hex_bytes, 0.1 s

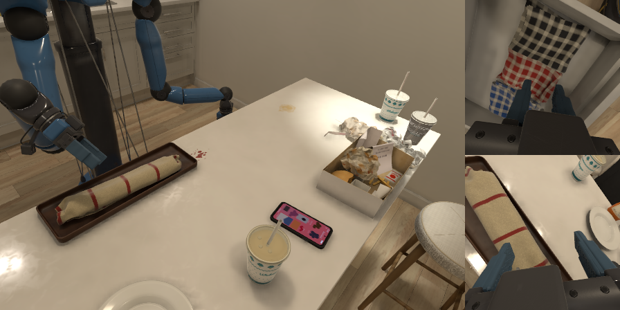R -295 510 577, 75 62 -23, 21 -56 -80, 94. L 56 938 1352, 12 98 -13, -88 16 45, 34. Base. Camera 1560, 6 63 78, 100 -9 0

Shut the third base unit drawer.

8008008008008008000037D585A7E6813808736FFF800800800
